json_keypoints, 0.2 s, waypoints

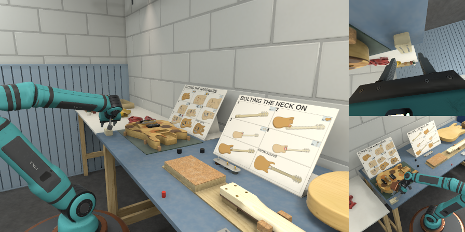R 332 218 65, 18 76 -63, -97 23 0, 58. Camera -194 -1032 405, 62 76 -22, 77 -63 0
{"arm": {"points": [310.9, 127.0, 140.5, 370.2, 208.8, 65.0, 294.4, 226.5, 64.8]}}

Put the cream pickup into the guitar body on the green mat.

{"arm": {"points": [311.4, 129.9, 133.5, 370.7, 211.7, 58.0, 294.9, 229.4, 57.8]}}
